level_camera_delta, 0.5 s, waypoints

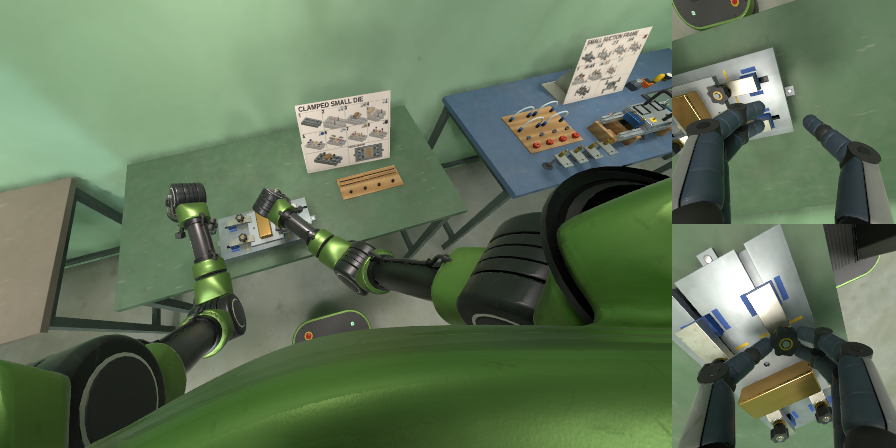R -200 862 410, 0 99 -14, -5 -14 -99, 23, tips 0 -20 145, 12 21 146, -12 18 147. L -472 786 356, 1 100 0, -100 1 4, 41, tips 0 30 145, 12 -29 146, -12 -29 147. Base. Camera 957, 0 90 43, 100 0 0

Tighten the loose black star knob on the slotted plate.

R504500500500612500484t500507499i500495498m500497498 L501500500500500500501t500500500i500500500m500499500 B500500500
